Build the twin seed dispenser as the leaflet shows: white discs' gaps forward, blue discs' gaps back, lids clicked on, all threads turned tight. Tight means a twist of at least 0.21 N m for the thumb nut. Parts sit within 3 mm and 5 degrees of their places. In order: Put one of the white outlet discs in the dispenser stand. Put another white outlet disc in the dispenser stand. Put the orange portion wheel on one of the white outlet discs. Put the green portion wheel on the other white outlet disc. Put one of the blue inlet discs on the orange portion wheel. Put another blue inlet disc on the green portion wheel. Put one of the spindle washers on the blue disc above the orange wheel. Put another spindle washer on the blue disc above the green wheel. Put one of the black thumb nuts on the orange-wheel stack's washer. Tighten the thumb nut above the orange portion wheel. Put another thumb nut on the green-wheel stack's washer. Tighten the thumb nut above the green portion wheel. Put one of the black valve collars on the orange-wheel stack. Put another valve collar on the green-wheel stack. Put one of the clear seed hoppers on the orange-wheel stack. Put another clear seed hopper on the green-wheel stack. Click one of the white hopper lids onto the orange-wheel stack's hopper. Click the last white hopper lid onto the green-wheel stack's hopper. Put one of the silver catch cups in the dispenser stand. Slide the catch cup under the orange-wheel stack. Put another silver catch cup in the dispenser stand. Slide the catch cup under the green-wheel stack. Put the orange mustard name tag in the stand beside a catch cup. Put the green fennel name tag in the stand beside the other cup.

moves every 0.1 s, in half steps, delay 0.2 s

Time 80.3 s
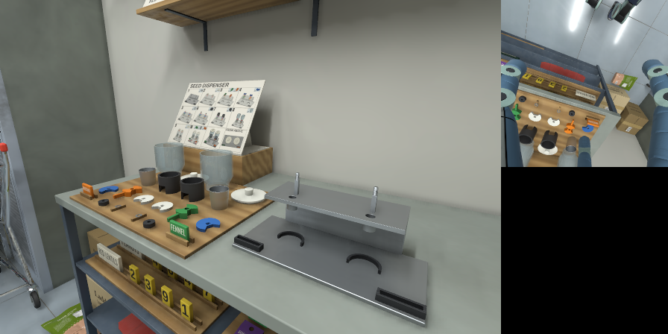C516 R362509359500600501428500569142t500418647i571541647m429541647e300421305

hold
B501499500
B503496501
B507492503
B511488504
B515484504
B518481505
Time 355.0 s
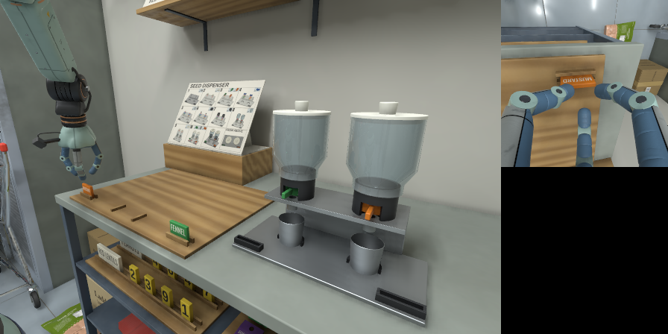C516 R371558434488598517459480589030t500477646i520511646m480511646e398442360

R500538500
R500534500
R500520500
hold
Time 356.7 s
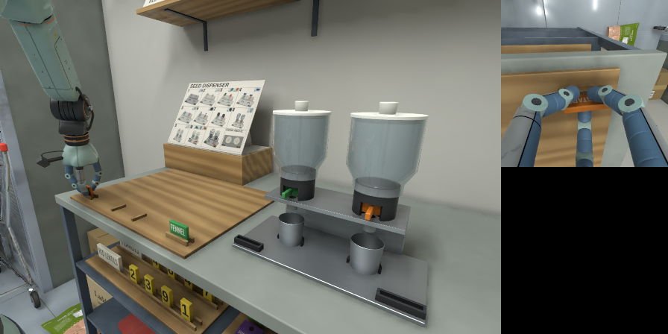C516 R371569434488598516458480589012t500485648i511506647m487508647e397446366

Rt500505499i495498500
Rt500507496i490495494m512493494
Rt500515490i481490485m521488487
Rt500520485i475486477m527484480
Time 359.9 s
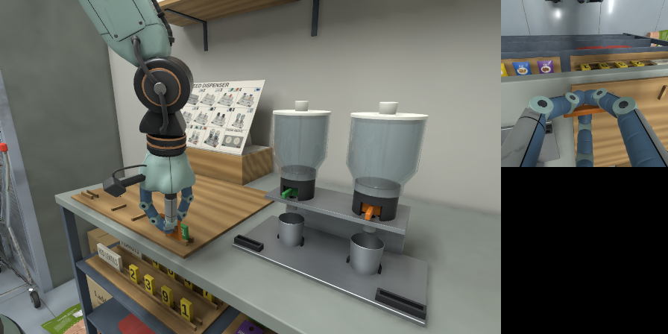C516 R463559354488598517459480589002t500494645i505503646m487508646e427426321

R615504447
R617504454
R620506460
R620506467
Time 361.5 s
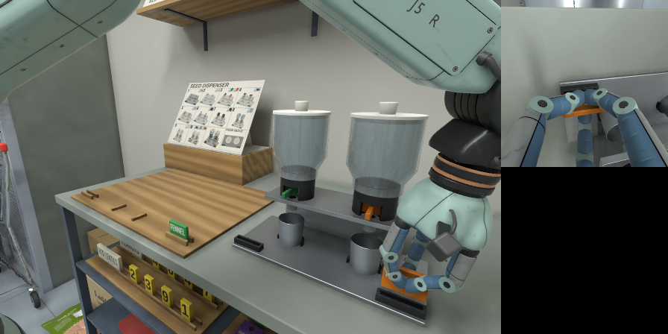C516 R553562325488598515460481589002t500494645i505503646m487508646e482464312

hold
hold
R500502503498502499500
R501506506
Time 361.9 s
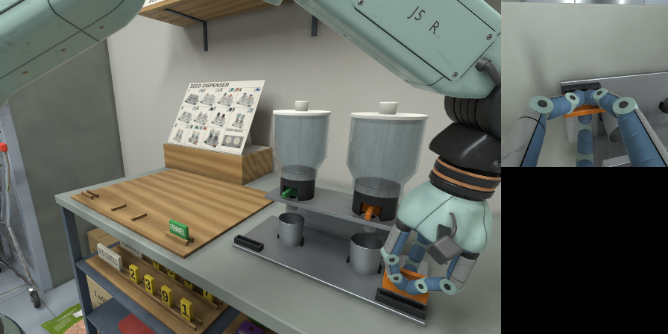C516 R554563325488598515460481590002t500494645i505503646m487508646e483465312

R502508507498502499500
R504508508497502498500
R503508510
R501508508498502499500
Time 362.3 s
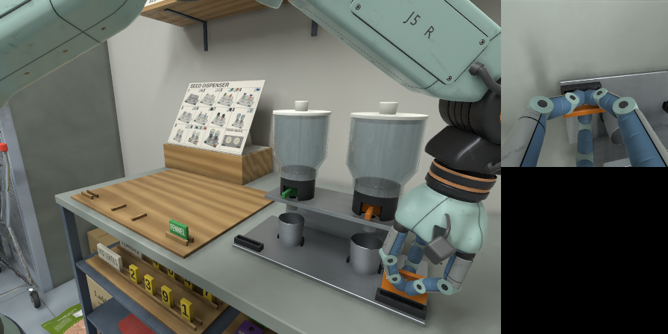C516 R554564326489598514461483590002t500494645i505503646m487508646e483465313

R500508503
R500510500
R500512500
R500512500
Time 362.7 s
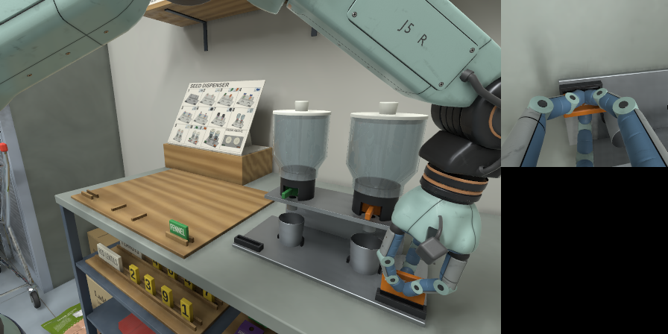C516 R554566328490599513462484591002t500494645i505503646m487508646e483466314

R500510500
R500510500
R500510500
R500508500
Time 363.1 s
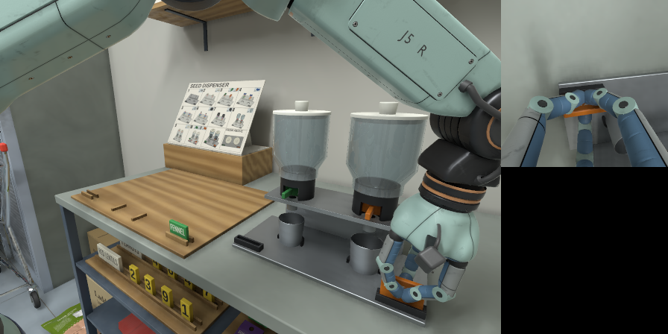C516 R554569328490599513462484591002t500494645i505503646m487508646e484467314

hold
R500502500
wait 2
Rt500512493i484491489m517489490
Rt500503499i496498498m504497498
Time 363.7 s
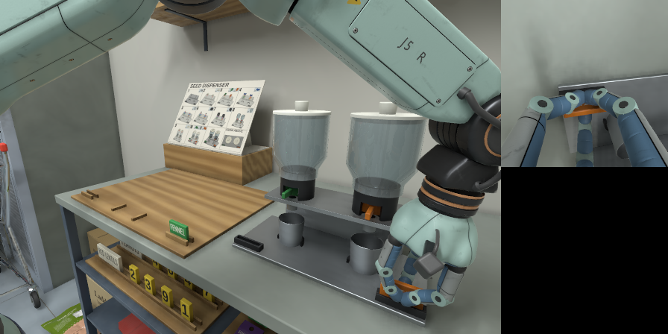C516 R554570328490599513462484591002t500494645i505503646m487508646e484468314

Rt500498500i501501500m499501500
Rt500497500i503502500m497502500
Rt500493500i507505500m495503500
Rt500487500i512507500m489506499
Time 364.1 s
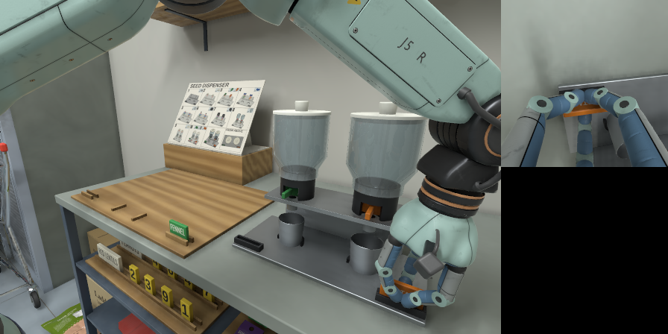C516 R554570328490599513462484591006t500491646i507503646m485509647e484468314

Ri511507501m492504500
Rt500492500m498501500
Rm503498500
hold
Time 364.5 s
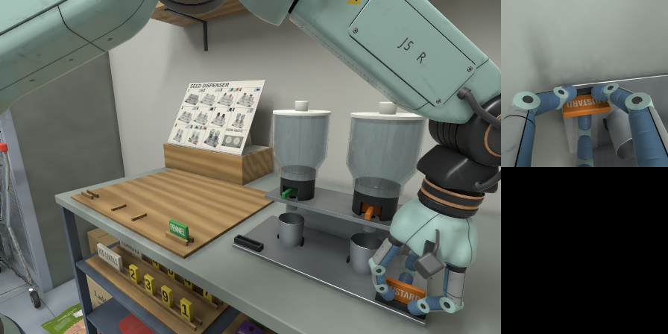C516 R554570328490599513462484591029t500479646i518510647m477514646e484468314

hold
hold
R500490500
R504462495
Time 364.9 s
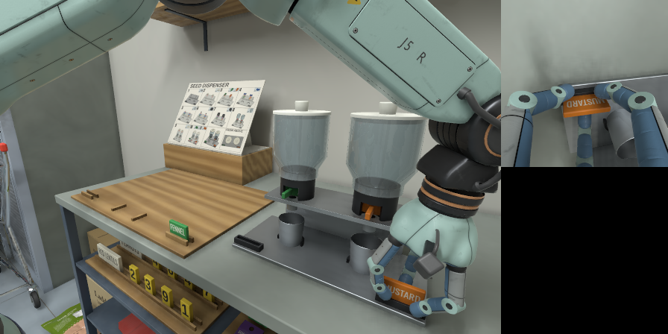C516 R554570328490599513462484591030t500477646i520511647m480512646e484468314

R505432491m500500501
R501410488499504502500
R488408493497512500500
R453428501494528501500
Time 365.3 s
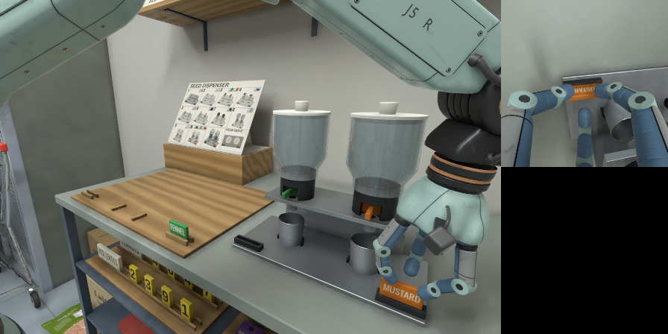C516 R555560326490599513462484591030t500477646i520511647m480512647e482464314

R416456513493542499500
R392484522491554498500
R378500529490562497500
R375508537491568498500
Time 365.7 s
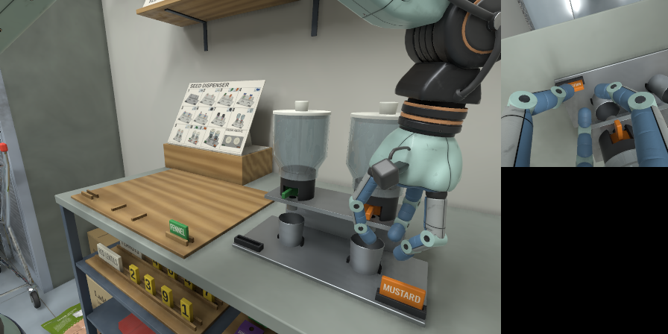C516 R543547327494599511485488598030t500477646i520511647m480512647e471450314

R376510545492570497500
R381510552492570497500
R383510559495570496500
R387510564497570495500
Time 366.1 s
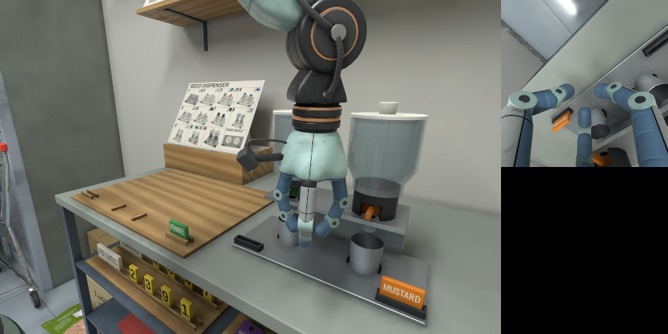C516 R516549336502600506535493594030t500477646i520511647m480512647e450435319

R391510568498570493500
R395510573501572493500
R394512577502572491500
R395512576505570491500
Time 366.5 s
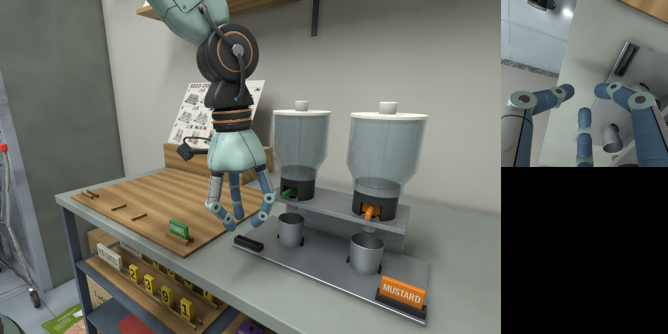C516 R492551349509600501577492564030t500477646i520511647m480512647e433428322

R401510572506568489500
R406510569506566489500
R416512562506558492500
R445518541504538495500
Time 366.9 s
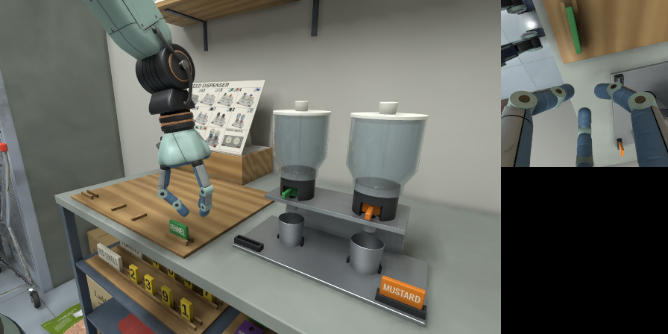C516 R469553365517598497597483517030t500477646i520511647m480512647e423425324

R473520522502520497500
R491514508
R499504502502502501500
hold
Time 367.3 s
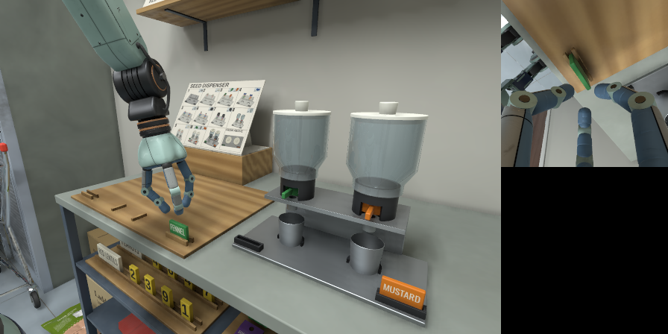C516 R459557373520598494598479493030t500477646i520511647m480512647e421427329

hold
R497516500500502500500
R494534501500504500500
R496544502
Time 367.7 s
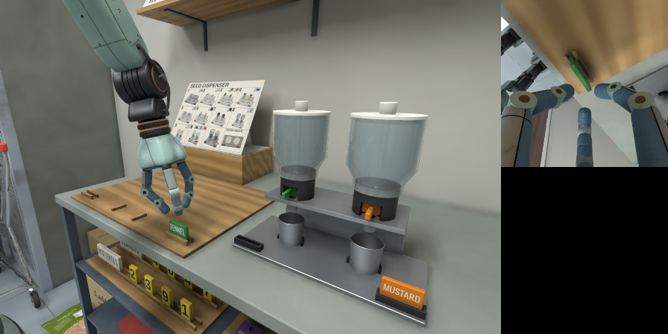C516 R459557373520598495598480492030t500477646i520511647m480512647e421427330

R499544502
R500544500
R500536500
R498522499
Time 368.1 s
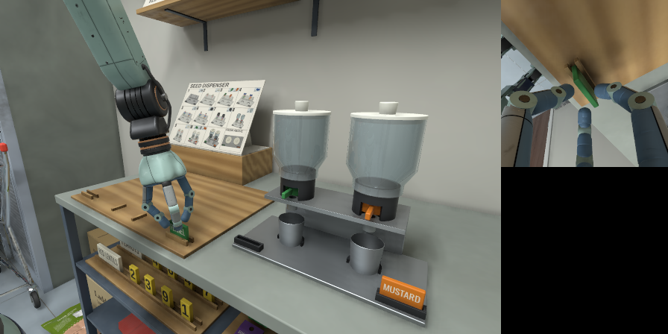C516 R458566373520598494598480491030t500477646i520511647m480512647e425430337

hold
hold
hold
Rt500504501i495497500m505497500
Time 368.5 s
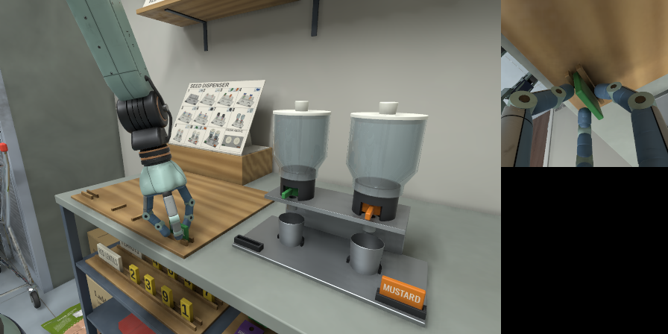C516 R458570373520598494598480491030t500477646i520511647m480512647e427432341

hold
Rt500504500i495497499m505497499
Rt500506500i495497500m505497500
Rt500506500i495497500m505497500
Rt500505500i495497500
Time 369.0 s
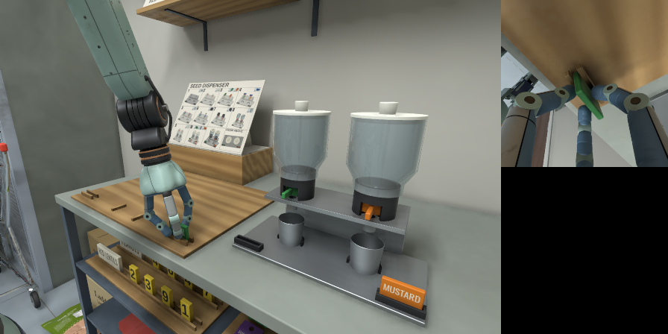C516 R458570373520598495598480491021t500481647i515509647m485509647e427432340

Rt500507499i499500499m505497499
Rt500507499m506497499
Rt500507499m506497499
R502500501t500507499i499499499m506497499
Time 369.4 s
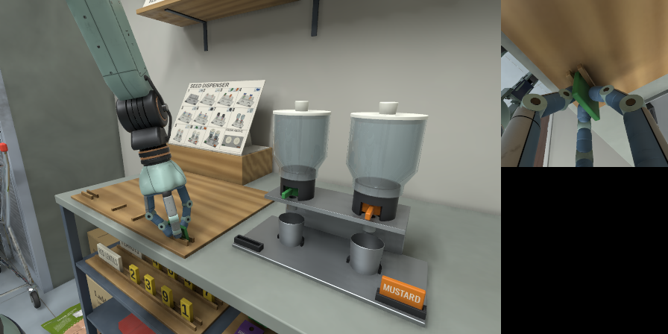C516 R458570373520598495598480491013t500485648i513508648m488506647e427432340

Rt500507499m505497499
Rt500505497i494496497m505498497
Rt500511493i486491492m512494492
Rt500517489i477486486m519489485
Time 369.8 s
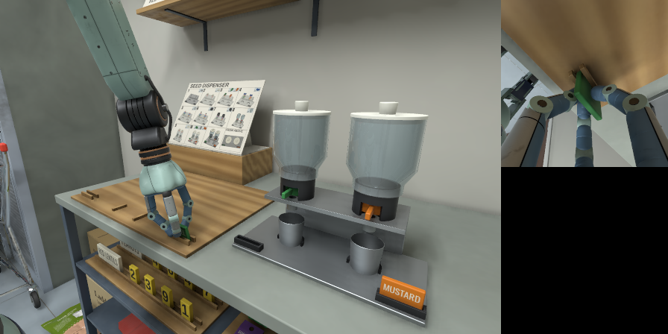C516 R458570373520598494598480491007t500490648i515509647m493503647e427432340

R500494500t500519489i475485484m521489484
R500474500500502500500t500520487i474484481m522488482
R501454498t500519487i473484481m523488481
R510446497t500514491i480488487m517491488
